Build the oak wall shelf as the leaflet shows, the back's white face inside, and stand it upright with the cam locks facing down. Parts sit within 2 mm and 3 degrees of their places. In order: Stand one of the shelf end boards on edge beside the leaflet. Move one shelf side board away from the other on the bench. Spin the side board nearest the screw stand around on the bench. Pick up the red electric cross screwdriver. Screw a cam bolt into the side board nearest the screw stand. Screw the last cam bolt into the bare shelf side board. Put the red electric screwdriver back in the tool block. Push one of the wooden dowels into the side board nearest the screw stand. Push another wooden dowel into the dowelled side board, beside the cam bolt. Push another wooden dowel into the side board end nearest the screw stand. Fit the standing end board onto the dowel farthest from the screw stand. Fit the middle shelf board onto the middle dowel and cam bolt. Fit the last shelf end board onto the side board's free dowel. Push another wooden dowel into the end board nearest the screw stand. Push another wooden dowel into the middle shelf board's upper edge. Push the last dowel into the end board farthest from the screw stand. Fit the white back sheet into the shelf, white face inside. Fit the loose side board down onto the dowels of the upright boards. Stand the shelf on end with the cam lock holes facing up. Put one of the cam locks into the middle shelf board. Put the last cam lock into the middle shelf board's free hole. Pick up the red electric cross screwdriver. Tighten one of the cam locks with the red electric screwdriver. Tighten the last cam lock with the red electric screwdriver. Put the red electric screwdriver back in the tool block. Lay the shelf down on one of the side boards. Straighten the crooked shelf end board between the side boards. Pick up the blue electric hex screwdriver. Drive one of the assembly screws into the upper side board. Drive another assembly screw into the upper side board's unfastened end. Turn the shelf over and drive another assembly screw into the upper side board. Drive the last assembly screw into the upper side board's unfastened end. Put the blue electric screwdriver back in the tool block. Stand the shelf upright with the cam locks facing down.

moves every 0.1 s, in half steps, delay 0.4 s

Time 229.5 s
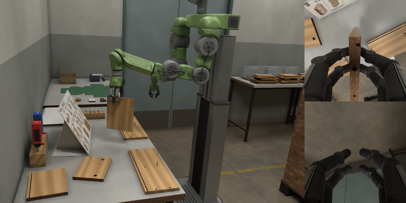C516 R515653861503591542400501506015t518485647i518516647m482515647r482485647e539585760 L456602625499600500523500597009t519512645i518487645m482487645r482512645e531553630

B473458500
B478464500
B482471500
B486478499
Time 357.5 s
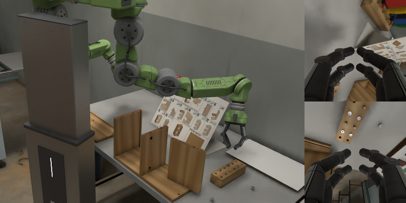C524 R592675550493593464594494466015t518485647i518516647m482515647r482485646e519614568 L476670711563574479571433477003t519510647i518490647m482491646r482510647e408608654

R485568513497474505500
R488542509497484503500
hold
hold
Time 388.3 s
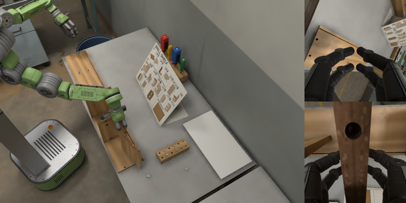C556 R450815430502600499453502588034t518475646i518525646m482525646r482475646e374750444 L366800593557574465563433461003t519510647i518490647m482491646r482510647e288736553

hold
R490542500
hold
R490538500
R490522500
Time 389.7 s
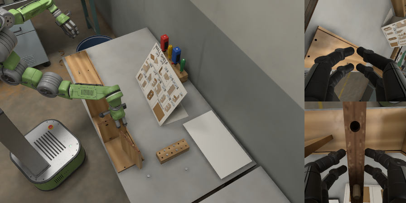C556 R450808430500600500453500588034t518475646i518525646m482525646r482475646e373747444 L367800593557575465563433461003t519510647i518490647m482491646r482510647e288736553

R534452508506504498500t500505500i500495500m500496500r500504500
R532454506508506496500t500505500i500495500m500496500r500504500
R518468504i500495500
R502488502502502498500t500509496i500487495m500487495r500514495
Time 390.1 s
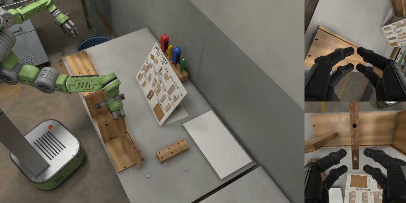C556 R450789430501600500454500589030t518477646i518523646m482522646r482477646e375739444 L366800593557574465563433461003t519510647i518490647m482491646r482510647e288736553

R496496500t500501500i500499500m500499500r500501500
Rt500506498i500491497m500491497r500509497
Rt500496502i500505502m500504502r500494502
Ri500504502m500504502r500495502
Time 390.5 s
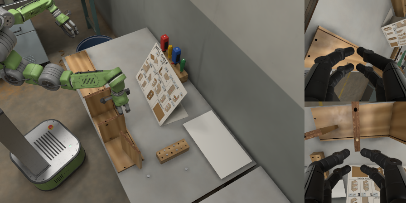C556 R457780432502600504456497590018t518484646i518517646m482517646r482484646e381732443 L367800593557574465563433461003t519510647i518490647m482491646r482510647e288736553

B500498500
Rt500499501 B502492500
B504482500
B506472500
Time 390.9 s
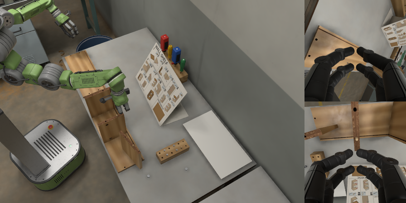C556 R457780432502600504457497590006t518489645i518510644m482510644r482491644e381732443 L367800593557574465563433461003t519510647i518490647m482491646r482510647e288736553

B507464500
B509457500
B510451500
B511446500
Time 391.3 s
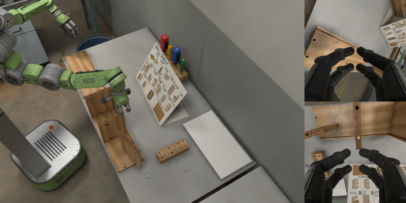C556 R459779431503600504457498590015t518484647i518515647m482515646r482485647e384733441 L369800592557574464563433461003t519510647i518490647m482491646r482510647e291736552

B512444499
B512443499
B512444500
B511446500
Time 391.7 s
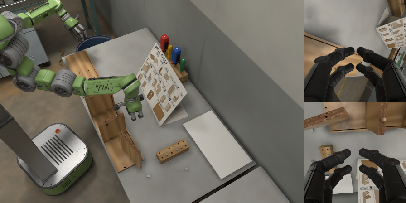C556 R475780421502600504457497590015t518485647i518515647m482515646r482485647e400733432 L386800582557574465563433461003t519510647i518490647m482491646r482510647e307736542

R496498500 B511449500
B510454500
B508461500
B506470499
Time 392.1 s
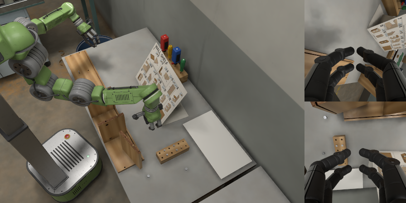C556 R497780408502600504457497590015t518485647i518515647m482515646r482485647e421733420 L407800569557574465563433461003t519510647i518490647m482491646r482510647e328736530

B505478500
B503487500
hold
hold
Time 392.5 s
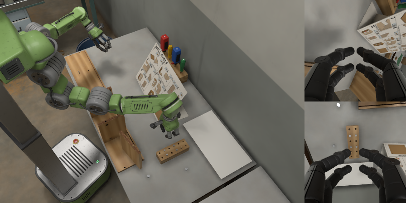C556 R515781397502600504457497590015t518485647i518515647m482515646r482485647e439733409 L426800559556575465563433460003t519510647i518490647m482491646r482510647e346736520

hold
hold
hold
hold
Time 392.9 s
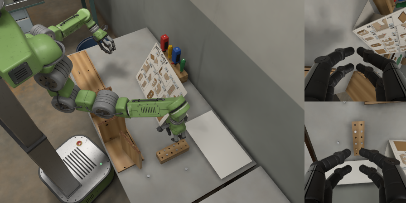C556 R521780394502600504457497590015t518485647i518515647m482515646r482485647e444733406 L431800555556575465563433461003t519510647i518490647m482491646r482510647e352736516

hold
hold
hold
R516502504506502492500
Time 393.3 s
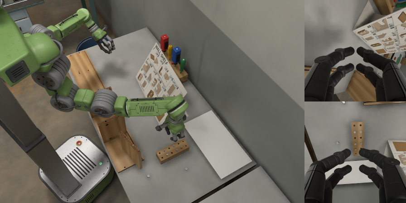C556 R520780395502600504457497590015t518485647i518515647m482515646r482485647e444733406 L430800556557574464563433461003t519510647i518490647m482491646r482510647e352736516

R536510508510504484500
R534520508510504484500
R524530508508502486500
R522548512508500484500
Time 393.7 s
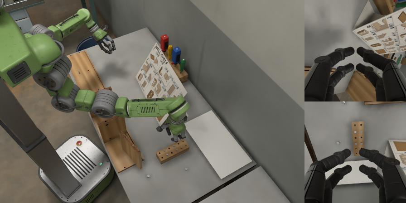C556 R520780394502600504457497590015t518485647i518515647m482515646r482485647e444733406 L431800556557574465563433461003t519510647i518490647m482491646r482510647e352736516

R520566514508498484500
R516570514506498484500
R514564514504498484500
R510556512502500486500
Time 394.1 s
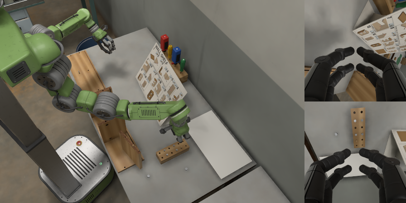C556 R528785396512599511458495591015t518485647i518515647m482515646r482485647e445736405 L431800556557574465563433461003t519510647i518490647m482491646r482510647e352736516

R508552510502500490500
R510564512502498488500
R514578514504498486500
R510570512502498488500
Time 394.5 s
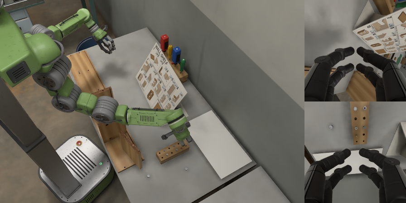C556 R533799399523596516457496590015t518485647i518515647m482515646r482485647e443745405 L431800556557574465563433461003t519510647i518490647m482491646r482510647e352736516

R506552510502498490500
R500546514502498488500
R496544516500498488500
R496528512
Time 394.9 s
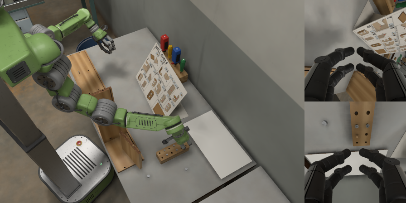C556 R536813402530594518456497590015t518485647i518515647m482515646r482485647e441751406 L431800556557574465563433461003t519510647i518490647m482491646r482510647e352736516

hold
hold
hold
hold
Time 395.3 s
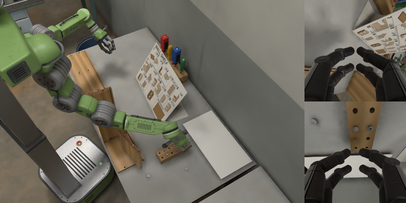C556 R537824405537591519454500589015t518485647i518515647m482515646r482485647e439755407 L431800556557574465563433461003t519510647i518490647m482491646r482510647e352736516

hold
R496496500
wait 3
R500510500502500500500
R500522498
R500528498
